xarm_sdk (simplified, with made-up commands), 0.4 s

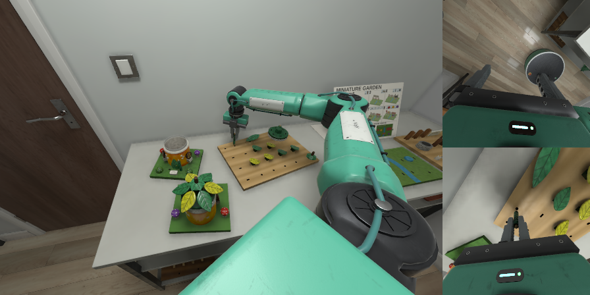R 588 -503 88, 0 0 -100, -86 -50 0, 11. L 359 502 314, 0 0 -100, 0 -100 0, 110. Base. Head -38 42. Camera 120 -52 595, 58 -46 -67, -61 -79 0
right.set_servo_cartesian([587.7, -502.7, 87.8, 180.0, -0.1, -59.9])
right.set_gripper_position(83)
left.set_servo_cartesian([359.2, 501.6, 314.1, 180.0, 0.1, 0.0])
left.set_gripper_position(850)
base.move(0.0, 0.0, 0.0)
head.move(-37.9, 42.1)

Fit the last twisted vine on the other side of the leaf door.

right.set_servo_cartesian([578.2, -424.8, 131.9, 179.8, 0.2, -62.8])
right.set_gripper_position(0)
left.set_servo_cartesian([358.8, 502.1, 314.0, 179.9, 0.1, 0.0])
